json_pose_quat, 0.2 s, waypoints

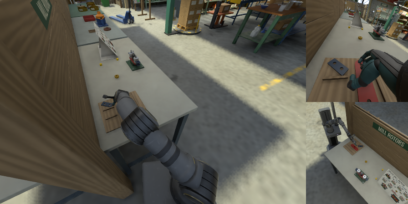R 573 363 74, 5 52 -85, 99 -14 -2, 26, tips 13 13 91, 13 67 92, 5 37 62. Base. Head -6 49. Camera 18 152 669, 66 -7 -75, -10 -100 0
{"arm": {"position": [0.573, 0.363, 0.074], "rotation": [0.184, -0.729, -0.629, -0.197], "gripper": 0.026, "thumb": [0.013, 0.013, 0.091], "index": [0.013, 0.067, 0.092], "middle": [0.005, 0.037, 0.062]}, "base": [0.000, 0.000, 0.000], "head": [-0.098, 0.850]}

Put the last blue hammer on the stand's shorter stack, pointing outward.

{"arm": {"position": [0.594, 0.406, 0.052], "rotation": [0.163, -0.776, -0.568, -0.220], "gripper": 0.030, "thumb": [0.013, 0.010, 0.091], "index": [0.013, 0.068, 0.091]}, "head": [-0.101, 0.849]}
